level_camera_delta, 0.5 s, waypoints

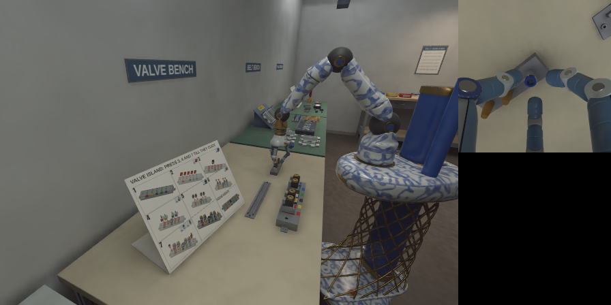R 264 478 1048, 0 100 0, -100 0 3, 30, tips 0 -23 146, 20 11 146, -20 12 146. Base. Camera 565, 0 38 92, 100 -1 0

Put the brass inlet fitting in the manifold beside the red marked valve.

R496522521500483500501t500500500i500500500m500500500 B500500500
